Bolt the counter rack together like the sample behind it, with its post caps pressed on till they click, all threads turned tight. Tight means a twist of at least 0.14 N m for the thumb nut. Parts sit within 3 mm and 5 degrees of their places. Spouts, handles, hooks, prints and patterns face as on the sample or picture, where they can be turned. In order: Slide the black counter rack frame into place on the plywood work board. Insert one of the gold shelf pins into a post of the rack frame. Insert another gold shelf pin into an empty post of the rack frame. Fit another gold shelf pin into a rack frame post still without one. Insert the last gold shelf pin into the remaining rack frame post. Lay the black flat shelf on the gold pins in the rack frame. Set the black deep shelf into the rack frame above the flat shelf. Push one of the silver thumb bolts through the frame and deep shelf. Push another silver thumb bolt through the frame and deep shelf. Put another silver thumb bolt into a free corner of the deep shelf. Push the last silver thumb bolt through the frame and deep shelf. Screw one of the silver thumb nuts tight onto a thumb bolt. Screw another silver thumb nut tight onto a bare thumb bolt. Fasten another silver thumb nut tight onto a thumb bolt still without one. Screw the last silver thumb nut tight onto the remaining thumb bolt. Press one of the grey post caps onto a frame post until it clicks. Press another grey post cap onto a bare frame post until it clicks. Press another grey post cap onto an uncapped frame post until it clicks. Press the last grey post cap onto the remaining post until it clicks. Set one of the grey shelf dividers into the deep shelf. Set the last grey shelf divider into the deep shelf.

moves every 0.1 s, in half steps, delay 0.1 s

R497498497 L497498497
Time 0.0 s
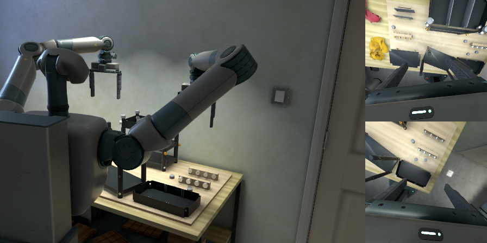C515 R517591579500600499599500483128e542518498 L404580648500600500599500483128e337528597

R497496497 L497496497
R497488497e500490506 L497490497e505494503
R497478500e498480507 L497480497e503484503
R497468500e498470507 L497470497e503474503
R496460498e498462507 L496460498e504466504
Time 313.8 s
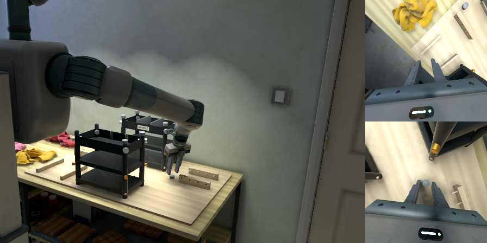C515 R494673632485597521582500557037e509570541 L325627636500600500587500550034e248547601

R497522503
R499510499500500500462
hold
hold
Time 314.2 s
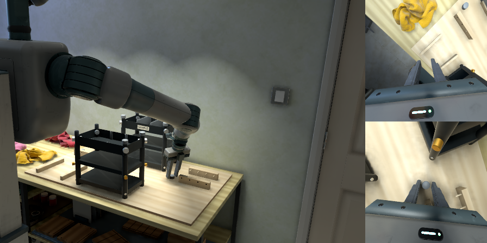C515 R493678632485597521582500557032e506573543 L325627636500600500587500550034e248547602

hold
R500496497
R502486496
R505476493
R505466490
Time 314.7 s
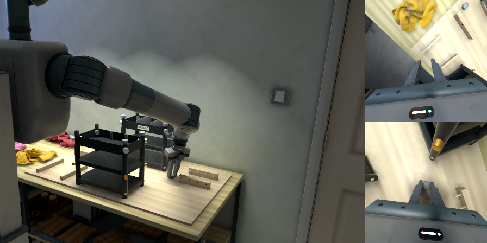C515 R493678632485597521582500557025e506573542 L325627636500600500587500550034e248547601

R506460489
R495444491
R480422496e523454498
R455398503e521440505
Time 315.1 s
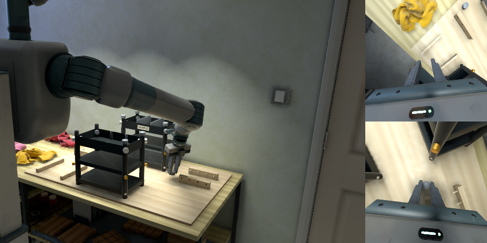C515 R494671631485597521582500557025e510569540 L325627636500600500587500550034e248547601

R430384509e513432518
R412378509
R400380509499500501500
R394386504
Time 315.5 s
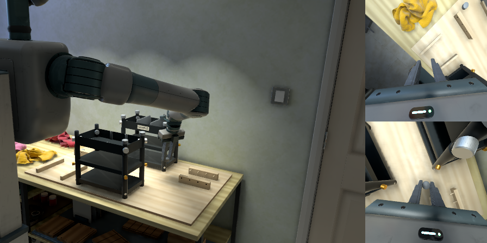C515 R483652633485597521582500557025e514557541 L325627636500600500587500550034e248547601

R388390501
R383396495e478444541
R379402491e474444542
R375408486
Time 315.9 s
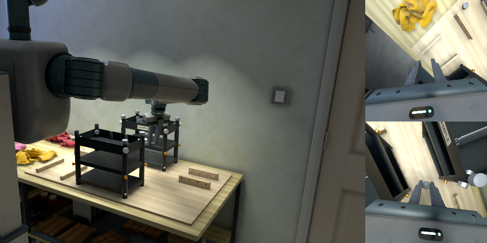C515 R464633633485597521582500557025e513547546 L325627636500600500587500550034e248547602

R372414480
R368420473
R367424469
R363432462e445458552 Le503502503
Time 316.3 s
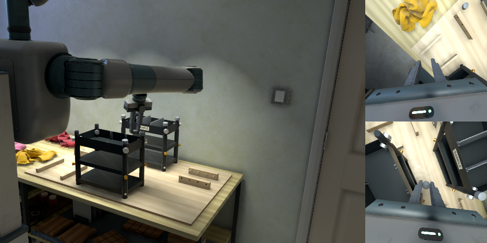C515 R438616630485597521582500557025e505536556 L325627636500600500587500550034e248547602

R362438457
R361448450
R360458443
R362470436
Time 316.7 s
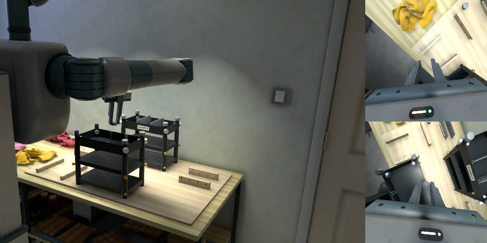C515 R417606623485597521582500557025e497531562 L325627636500600500587500550034e248547602

R364484429e418484552
R371500425
R386514427
R417526440
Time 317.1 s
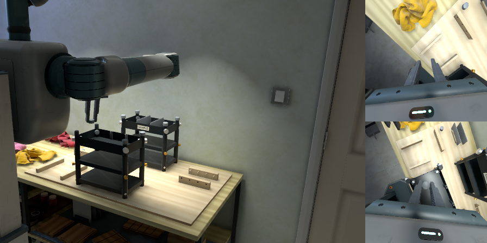C515 R392603612485597521582500557025e482528571 L325627636500600500587500550034e248547602

R447530459
R476522476
R492510488
hold
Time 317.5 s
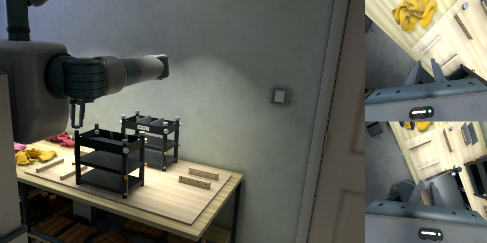C515 R381608603485597521582500557025e474531575 L325627636500600500587500550034e248547602

hold
hold
R499504499
R500510500
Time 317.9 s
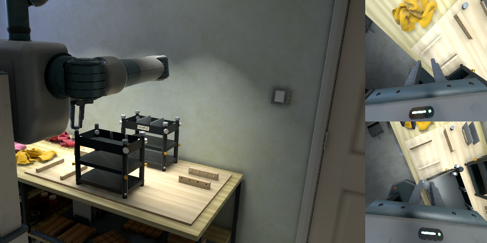C515 R381608603485597521582501557025e474531575 L325627636500600500587500550034e248547602

R501516499
R501518499
R502518496
R500516497
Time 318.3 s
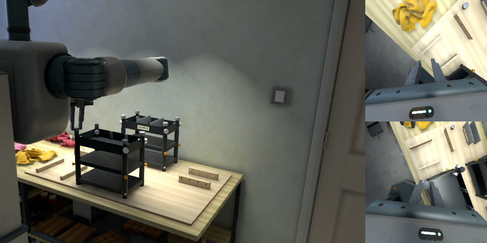C515 R380610603485597521582501557025e473533576 L325627636500600500587500550034e248547602

R500512497
hold
hold
R500498497
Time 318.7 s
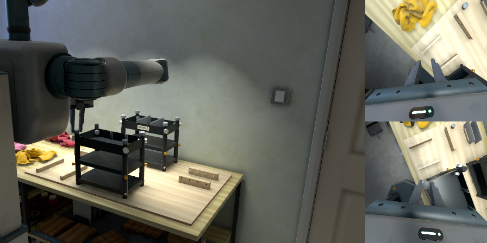C515 R380613603485597521582500557025e473535576 L325627636500600500587500550034e248547602

hold
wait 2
R500498497500500500510
hold
hold
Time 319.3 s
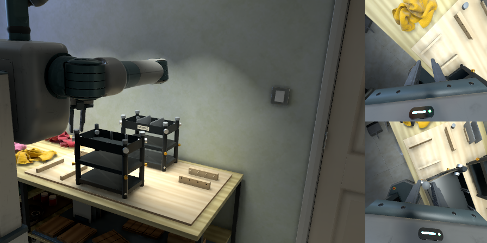C515 R380613603485597521582501557035e473535576 L325627636500600500587500550034e248547602

R500490500
R497478503503498500500
R494470505
R494470505
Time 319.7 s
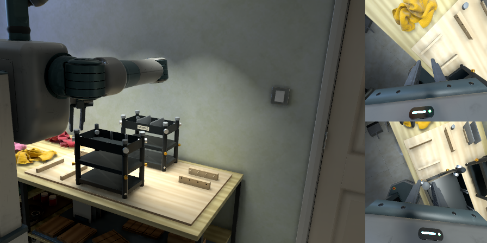C515 R380611604485597521582500557035e473534576 L325627636500600500587500550034e248547602

R496478504500500500500
hold
hold
hold
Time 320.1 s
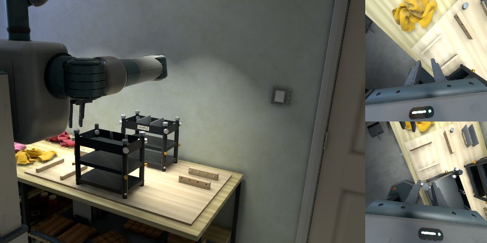C515 R379607605485597521582500558035e472531576 L325627636500600500587500550034e248547602

R502498496500500500472
hold
hold
hold
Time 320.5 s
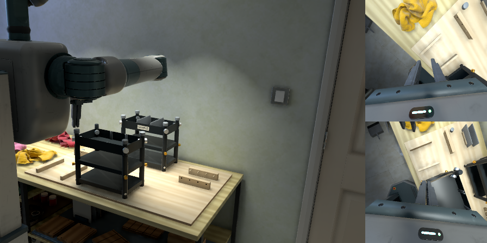C515 R379607605485597521582500558004e472531576 L325627636500600500587500550034e248547602

hold
R501506499
R501514499
R500520497
R502522496
R502522496
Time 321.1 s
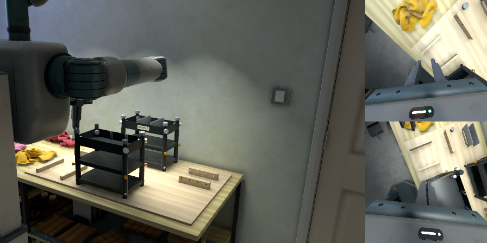C515 R379609605485597521582500558004e472533576 L325627636500600500587500550034e248547602

R502530496
R502532496
hold
hold
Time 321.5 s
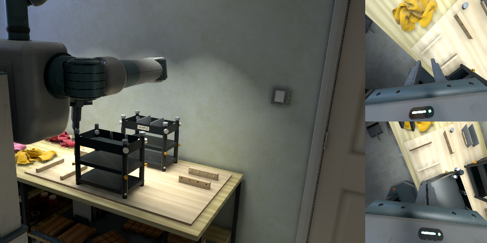C515 R379610605485596522582500558004e472533576 L325627635500600500587500550034e248547602

R502516496 L509506492497508494500
R502500496 L521512481498516486500
R502482496 L535524464497530473500
R505464493 L548532449498542462500
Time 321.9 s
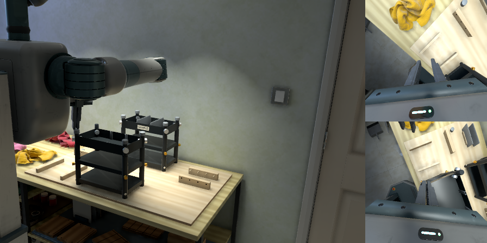C515 R379610605485597521582500558004e472533576 L327629634505600499589496545034e247548600

R524458484 L556538434500550455500
R550466474499502499500e544472480 L558540427501554450500
R587476462496502498500e576476462 L558542424506554449500
R617482451495502497500e602478443 L556542425509552447473
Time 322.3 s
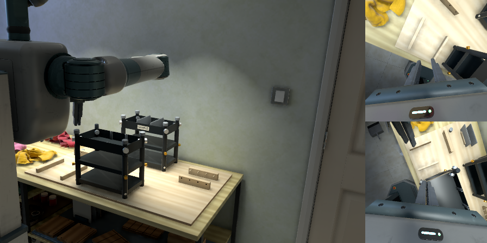C515 R382604604485597521582500557004e476529575 L336635625527596494594474521034e243548595

R636488442495502497500e617484427 L558542427513550445500
R642492437493502495500 L556542428517548444500
R635496438493502495500 L553538431520542447500
R628500442493502495500 L547536436521538452500
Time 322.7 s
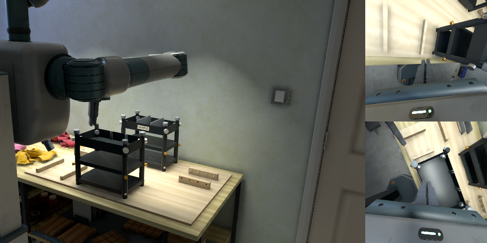C515 R405602595487597518583500556004e495526563 L346643613554583488583445489004e239550590

R618504445493502495500 L547530444521532454500
R612506448493502495500 L548528452522528456500
R608508449493502495500e568498414 L546526456524526457500
R613512447493504495500e572498403 L555524459526526458500
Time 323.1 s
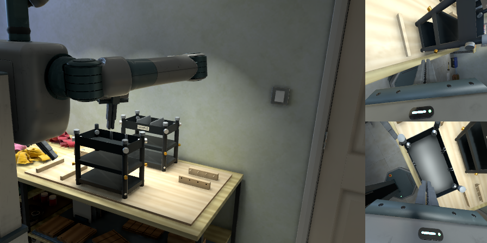C515 R426602586489598515583500555004e513526548 L355649603573567484559427465004e239557589

R622516441492504494521 L564522461529526455500
R634520436492504494500 L569516473526520458500
R640526431490502495500 L565510485520514466500
R642528431490502495500 L547502498514508479500
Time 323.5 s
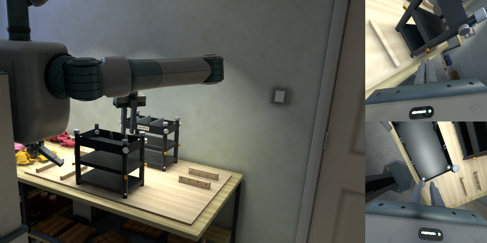C515 R448605577493599511584500554025e526527529 L366653597585549481532422446004e242572584

R642532431492504494500e550516361 L527500500508504490500
R640536431492504494500e540510365
R638540430
R635542429495502494500
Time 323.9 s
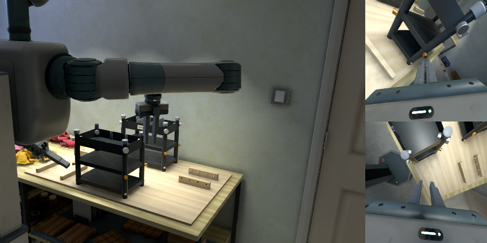C515 R473611566495600506585501552025e536530504 L372654597589542481523423440004e245580583

R635548429495502494500
R631550431493502493500
R627552435493502495500
R608546443496502496500
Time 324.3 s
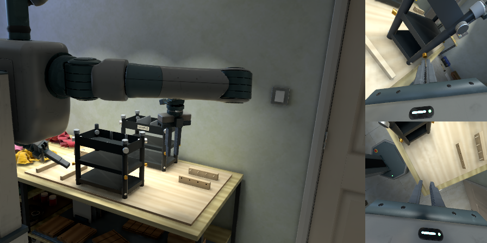C515 R497619554498600503586501551025e540533481 L372654597589542481523423440004e245580582

R582536456497502497500
R551522470 L499498499
R525510486
hold
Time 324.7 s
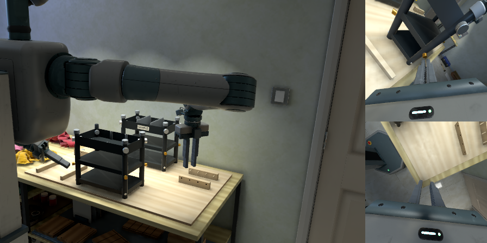C515 R514626546499600500586501550025e540535469 L372654597589542481523423440004e245580583

hold
hold
hold
hold
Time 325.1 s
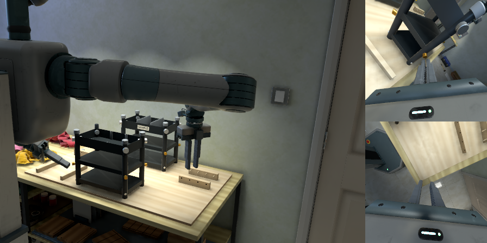C515 R515627546500600500586500550025e540536468 L372654597589542481523423440004e245580583

hold
R497498500 L496500498
hold
hold
hold
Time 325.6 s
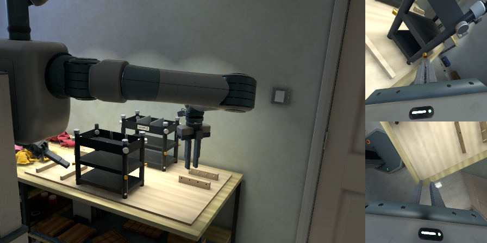C515 R515627546500600500586500550025e540536468 L371654597589542481523423440004e245580582

L500500500
L506500500
L511498503501500499500
L514498504
L512498505
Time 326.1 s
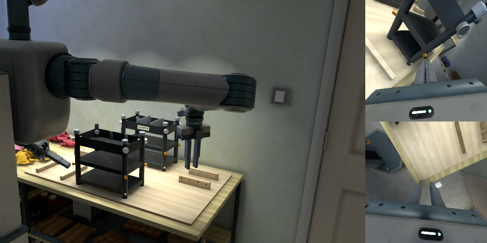C515 R515627546500600500586500550025e540536468 L373654597589542481523423440004e246580583

L510498502
hold
hold
hold
L482494498
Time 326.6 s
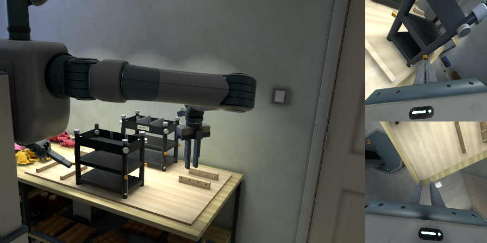C515 R515627546500600500586500550025e540536468 L374654598589542481523424440004e247581583

L465490500
L455490513500494508500
L463492531501488516500
L476490554502482523500e492450526
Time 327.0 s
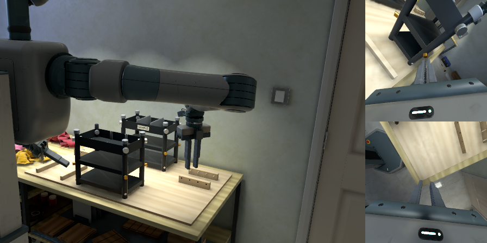C515 R515627546500600500586500550025e540536468 L370653598589543482525424440004e244578582

Re501492507 L485488570503480527500e501454534
L491486580503478530500e508456539
L494484583501478528500e515456543
L497482583503476527500
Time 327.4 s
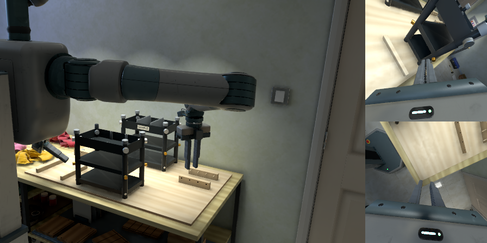C515 R515627546500600500586500550025e540535468 L366651609582556492543430443004e243569587

L498482585503476527500
L500482584504476526500e521494527
L502482603505470530500e528512526
L500480629508462539500
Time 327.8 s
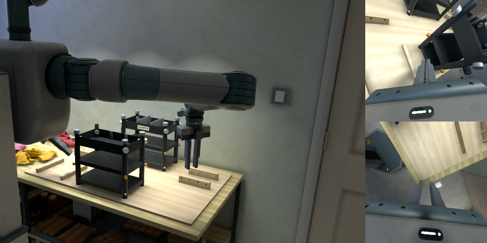C515 R515627546500600500586500550025e540534469 L366649624572569504561439450004e246564594

L499478654510454544500
L498480666513452545534
L495488668515452543500
L493498665515452540500
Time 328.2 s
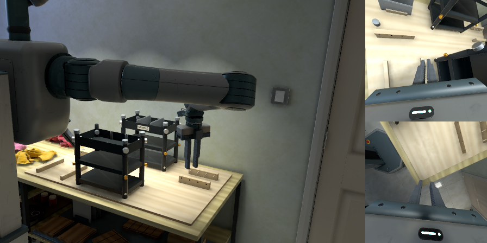C515 R515627546500600500586500550025e540534468 L365646649550584522584459465022e255568602

L487514659516454539500
L480528655516456536500e617530556
L472548646517460533500e614530546
L464566637517464528500
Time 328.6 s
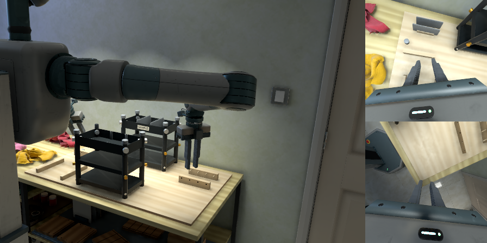C515 R515627546500600500586500550025e540534468 L363647678521590539598482488038e274574613

L458584618514472522500
L455596600510480518500
L458592573508488512500
L466578546504492507500
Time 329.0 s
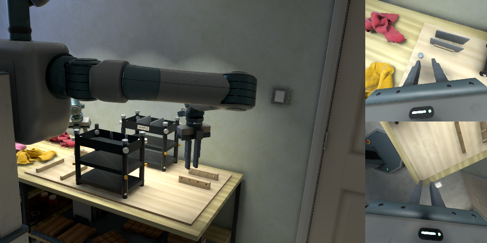C515 R515627546500600500586500550025e540534468 L356660701500588548600497506038e291580617

L478550523503496503500
L488526508
hold
L497502497
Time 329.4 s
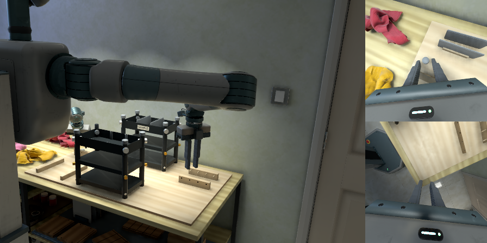C515 R515627546500600500586500550025e540534468 L352671707495587549600500509038e297584617

hold
hold
L498508504
L498520510
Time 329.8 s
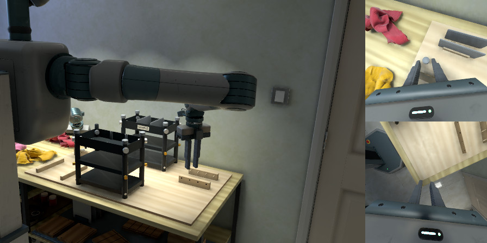C515 R515627546500600500586500550025e540534468 L351671707495587550600500509038e297585617

L498530515500502500500
L496530517
L495522512
L497510505501500499462
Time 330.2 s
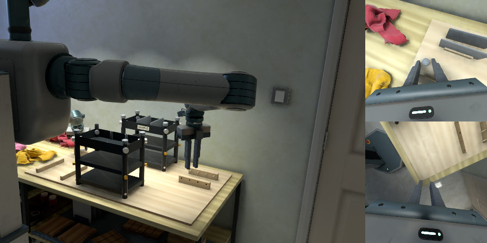C515 R515627546500600500586500550025e540534468 L351676710496587549600500508038e301586617

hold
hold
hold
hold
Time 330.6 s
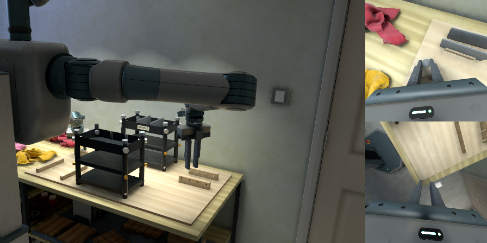C515 R515627546500600500586500550025e540534468 L351677711496587550600500508025e301587617

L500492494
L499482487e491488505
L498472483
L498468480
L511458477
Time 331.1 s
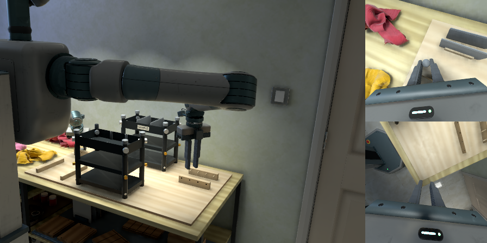C515 R515627546500600500586500550025e540534468 L351675709496586550600500508025e299585617

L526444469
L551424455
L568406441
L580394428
